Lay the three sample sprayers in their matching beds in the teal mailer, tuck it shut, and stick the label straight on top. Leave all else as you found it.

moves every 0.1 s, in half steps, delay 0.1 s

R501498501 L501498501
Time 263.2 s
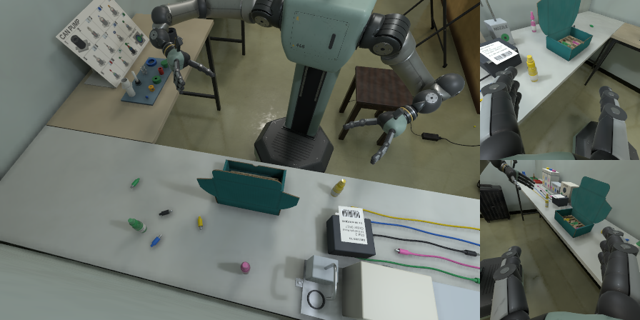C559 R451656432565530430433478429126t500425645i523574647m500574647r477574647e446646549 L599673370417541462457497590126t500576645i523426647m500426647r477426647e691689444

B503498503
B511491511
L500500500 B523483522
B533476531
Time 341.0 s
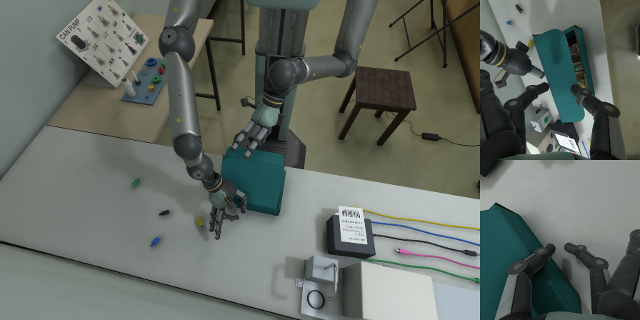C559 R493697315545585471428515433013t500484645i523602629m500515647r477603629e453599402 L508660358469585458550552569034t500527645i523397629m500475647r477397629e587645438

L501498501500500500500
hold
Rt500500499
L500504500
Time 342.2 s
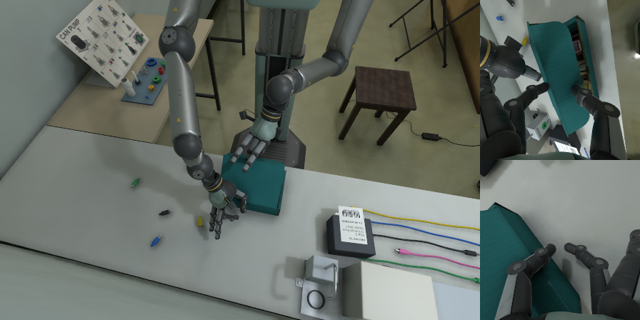C559 R493697315544585470427515433013t500484645i523602629m500515647r477603629e453599402 L507670351470587460551550570035t500527645i523397629m500475647r477397629e579645442

L498526484490500507500
L501528496489500509500
L504532510489500509500
L504530516487500507500t500498499
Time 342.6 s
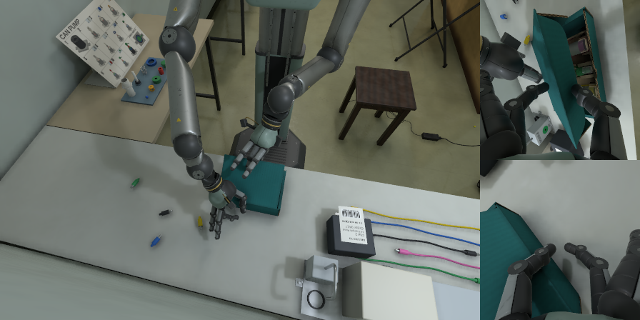C559 R493697315544585470427515433012t500485645i523602629m500515647r477603629e453599402 L507676349466582454548557566035t500528645i523397629m500475647r477397629e578646450

Rt500498501 L503528514487500507500
L503524514490500507500e499500538
L503522514493500507500t500498500m500501500
Rt500498500 L506516514499500501500t500497500i500501501m500507499r500501500
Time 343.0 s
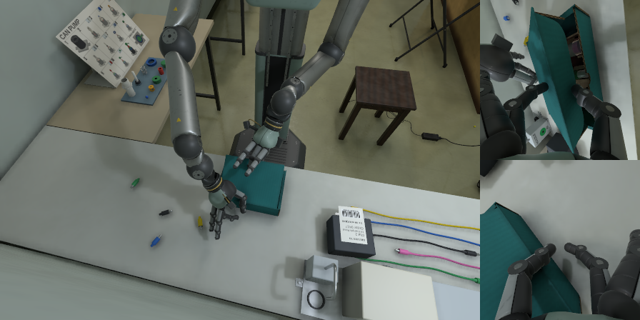C559 R493697315544585470427515433013t500484645i523602629m500515647r477603629e453599402 L507681352462577449546564562036t500527645i523397629m500473647r477397629e580646456

L510508515506500494500t500495499i500505504m500511497r500503502
L517500514517502486500i500506505r500504503
L524496515529502478500i500506505r500505504
Rt500501500 L523496514527500478500t500495499i500506504
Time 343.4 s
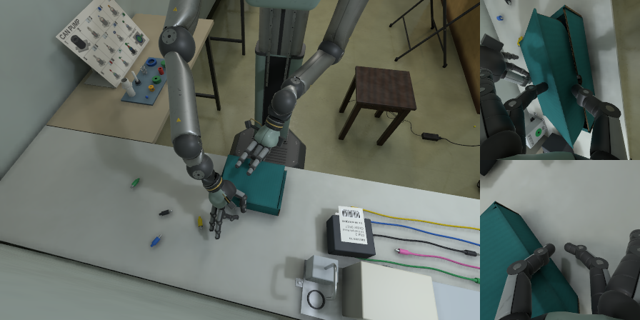C559 R493697315544585471428515433014t500483645i523602629m500515647r477603629e453600402 L509684355465581453548559565035t500527645i523401632m500475646r477400631e581646456

L516502513515500487500i500506505r500505504
L509514511507500496500t500503501i500493494m500495502r500495496
L503524511m500493502
L502528510m500493502
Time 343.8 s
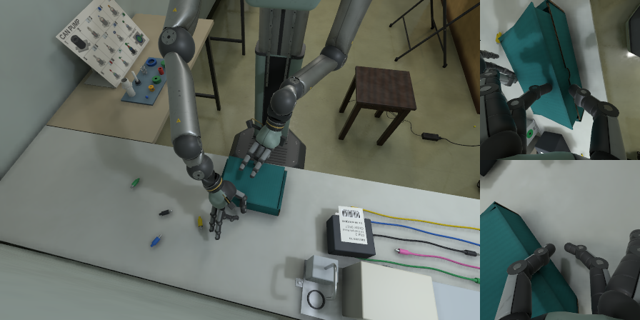C559 R493697315544585470428514433013t500484645i523602629m500515647r477603629e453600402 L513686358473590465553544572028t500524644i523403634m500478646r477402633e581646451

L500532506m500495501
L500528503i500499499m500497501
L500520503r500499499
L500512503m500499501
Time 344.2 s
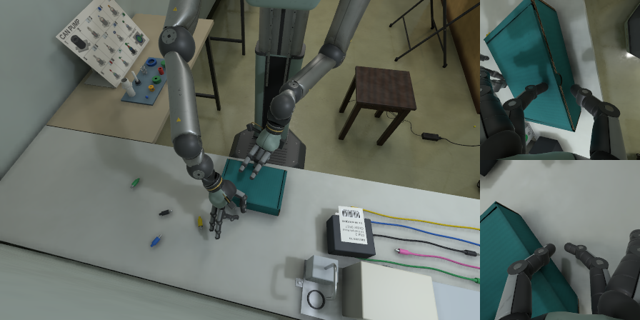C559 R493697315544585470428514433013t500484645i523602629m500515647r477603629e453600402 L513692358473590464553545572036t500526645i523398629m500473647r477398630e581646453

Lm500500501
Lm500501500
Lm500502500
hold
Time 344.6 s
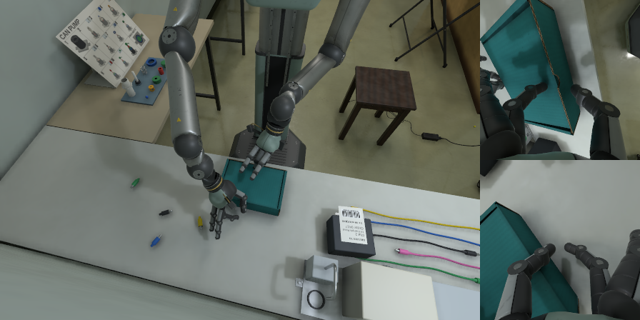C559 R493697315544585470428514433013t500484645i523602629m500515647r477603629e453600402 L513693359473589464553545572036t500526645i523398629m500472647r477397629e581646453

Lm500503500
Rt500501500m500499500 L500502503501500499500m500503500
R500494500t500503499m500497499 L502496507m500504500
R499488496t500506498i500497503m500491497r500497503 L503488511
R496472493t500501500i500501500m500499500r500499500 L510476515497500500500m500505499
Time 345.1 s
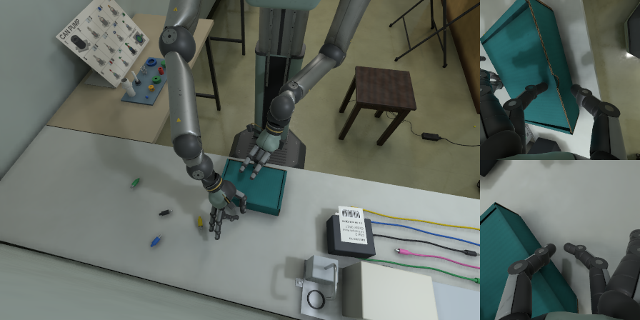C559 R493696314544585470427514433008t500486645i523602630m500512646r477602629e453599402 L513692360474590465553544572034t500526645i523398629m500475647r477397629e582646453

R493454493 L524468518492498500500m500501499
R489446500499498499500r500501499 L547470512479494499500
R487448510497492497500r500504496e451476508 L572480498465488499500m500498500
R490468519490482493500r500504496 L587488485456486499500e619482493
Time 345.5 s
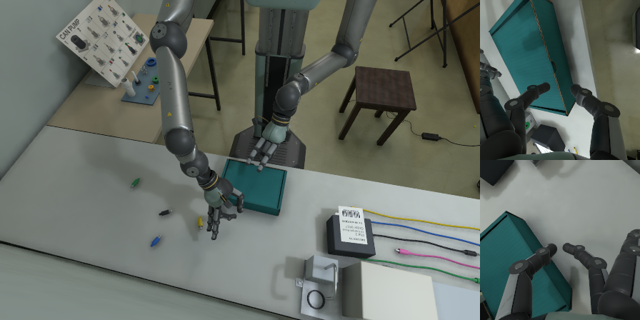C559 R491688313545584470428514432009t500486645i523601630m500512646r477599632e448596402 L520686361476585453551552568033t500526645i523398629m500476646r477397629e593646454

R492502528483472486500r500504496 L593492479452486498500e598478506
R491520535480464480500 L593492479452486498500
R488518538476458479500r500504496 L594492478452486498500
R488500538472456483500 L592492475455486501500
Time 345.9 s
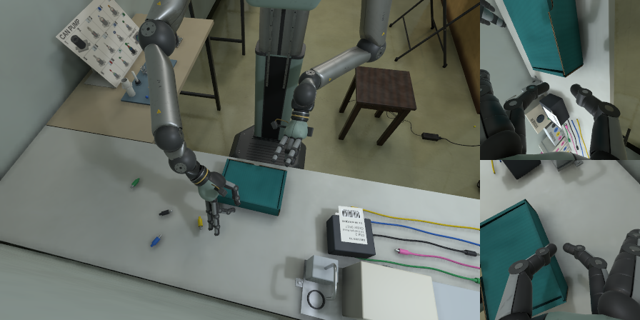C559 R489688319563573473452510413009t500486645i523601630m500513646r477599632e438598407 L544683356484560422545575548034t500526645i523398629m500475646r477397629e619641457

R488486538472456486500 L590494471458486506500
R488472536472458489500 L587496465463486512500
R485466533470458490500 L586496458471486516500
R486468528476462490500 L584496451476488522500e532484484
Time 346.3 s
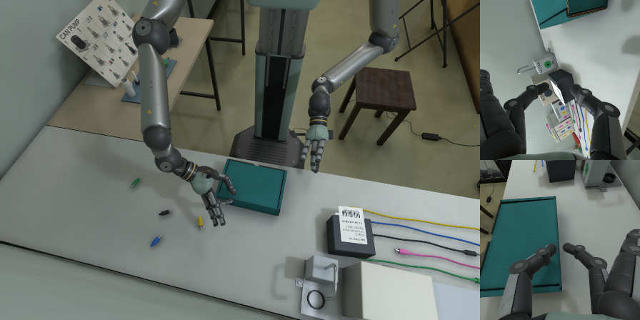C559 R486683327577561481483492402009t500486645i523601630m500513646r477599632e433596409 L564682347490535407534589530034t500526645i523398629m500475646r477397629e628636459

R489474523482472493500 L580498447481488529500e529484478
R496484516489482497500 L577498444485490533500e522488480
R499490507496492499500 L574496447488492533500
R501496504 L559498460492494526500
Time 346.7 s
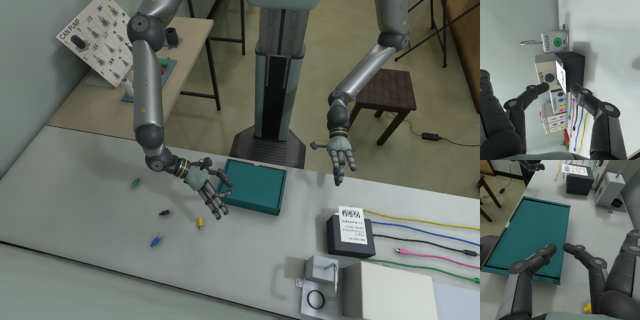C559 R484679330581557487497483402009t500486645i523601630m500513646r477599632e432594408 L581681335490521403511597520034t500526645i523398629m500475646r477397629e634633455

L541498473495494517500
R500498506500500500500 L520498486496496510500
L506498497499500504500
hold
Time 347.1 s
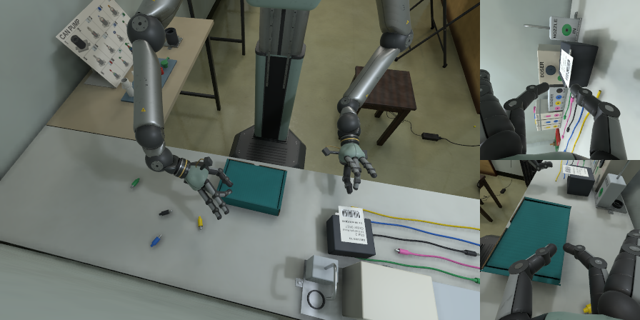C559 R485679330581557488497483402009t500486645i523601630m500513646r477599632e432594408 L586681331491517402501599517034t500526645i523398629m500475646r477397629e634633454

L500498503
hold
L499502499
L497506492
L494514480497500500500
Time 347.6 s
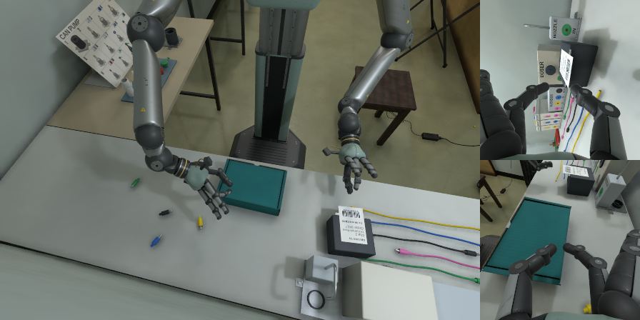C559 R485679330581557488497483402009t500486645i523601630m500513646r477599632e432594408 L586681331491517402502598517034t500526645i523398629m500475646r477397629e634633454

L494524469494500500500
L495526462494500500500
L495522462494498500500
R500498503 L494514463
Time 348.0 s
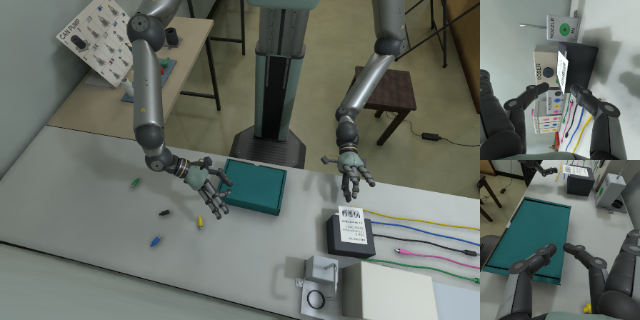C559 R484679330581557488497483402009t500486645i523601630m500513646r477599632e432594408 L586686324491514401502599514034t500526645i523398629m500475646r477397629e628636449

L495504468
L498500476
L500498483
L500498492
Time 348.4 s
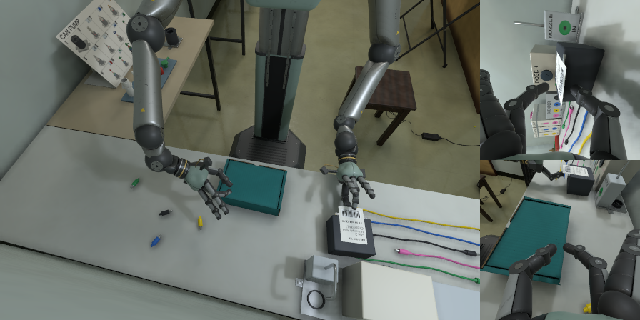C559 R484679330581557488497483402009t500486645i523601630m500513646r477599632e432594408 L585688317492513401501599513034t500526645i523398629m500475646r477397629e623639444

hold
hold
hold
Lt500496500m500503500
Lt500495500m500505500
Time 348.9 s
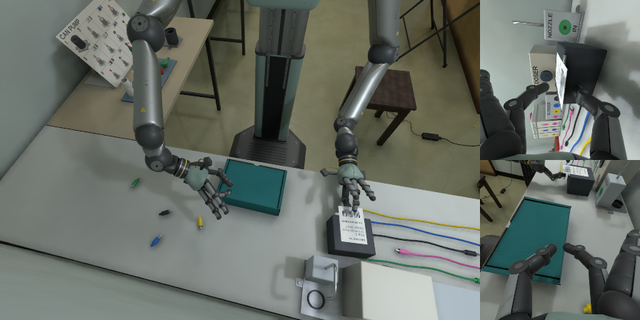C559 R484679330581557488497483402009t500486645i523601630m500513646r477599632e432594408 L585688315492513401501599513033t500526645i523398629m500475646r477397629e622639443

hold
Lt500495500m500505500
Lt500495500m500505500
Lt500495500
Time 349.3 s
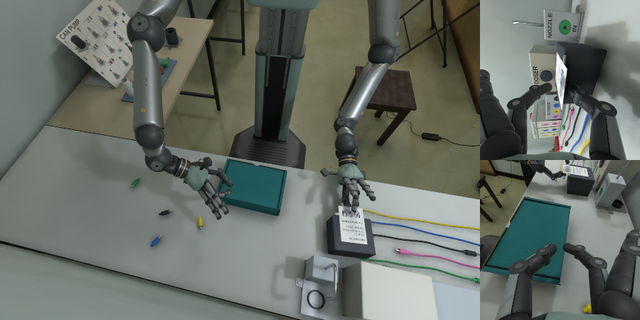C559 R484679330581557488497483402009t500486645i523601630m500513646r477599632e432594408 L585688315492513401501599513021t500520645i523398629m500481646r477397629e622639443

Lt500495500m500505500
Lt500495500m500505500
Lt500495500m500505500
Lt500495500m500505500
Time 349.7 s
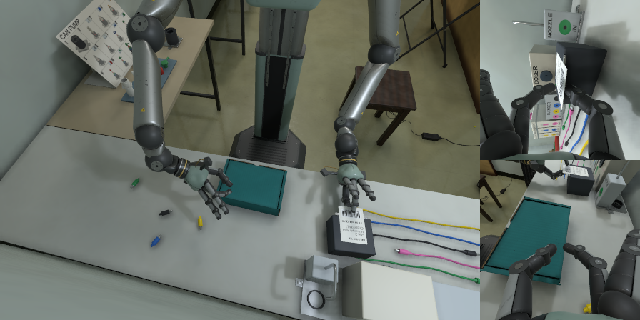C559 R484679330581557488497483402009t500486645i523601630m500513646r477599632e432594408 L585688315492513401501599513011t500515645i523398629m500487646r477397629e622639443

Lt500495500m500505500
Lt500495500m500505500
Lt500495500m500505500
Lt500495500m500505500
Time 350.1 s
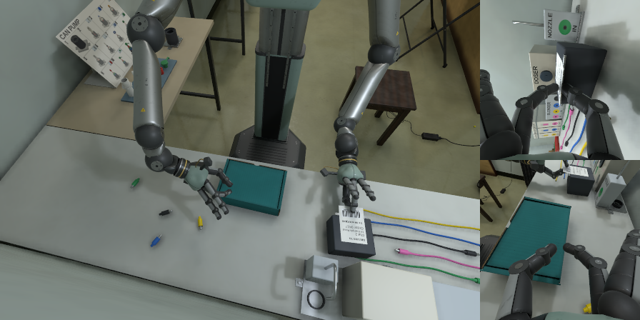C559 R484679330581557488497483402009t500486645i523601630m500513646r477599632e432594408 L585688315492513401501599513000t500510645i523398629m500492647r477397629e622639443

L500494503t500498500m500503499
L499490504t500495498i500503503m500509496r500503503
L500484508t500491495i500505504m500515492r500506505
L500474514t500490494i500506505m500515492r500506505
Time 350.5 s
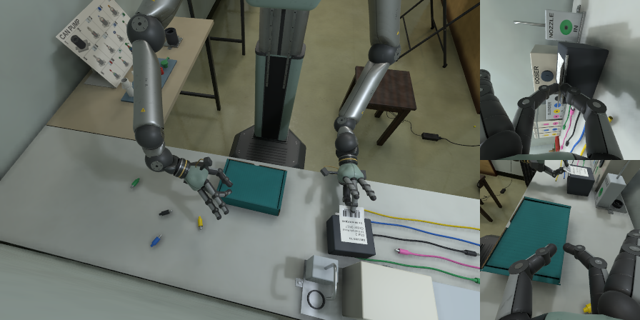C559 R484679330581557488497483402009t500486645i523601630m500513646r477599632e432594408 L585687316492513401501599513000t500508645i523400631m500494646r477400631e623638444

L502462521t500489495i500506505m500516492r500506505
L505452527503500500500i500506505r500506505
L503448531506500500500t500490496i500507505m500515493r500507505e545476516
L503448531506500500500i500507504r500507505
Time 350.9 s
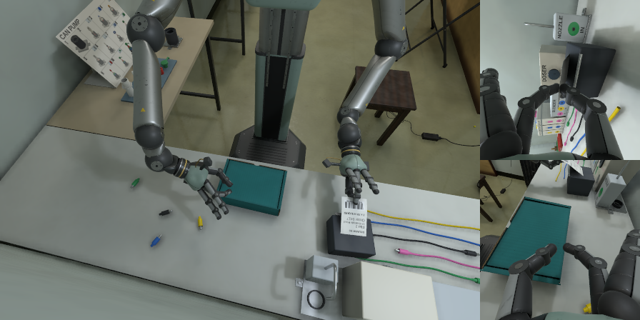C559 R484679330581557488497483402009t500486645i523601630m500513646r477599632e432594408 L585677321492516402501599516000t500507644i523407637m500494646r477407637e631634448

L502458527504500499500i500507504r500507504
L502470518i500507504r500507504
L500484511i500507504r500506503
L499492504500500500500i500507504r500506503
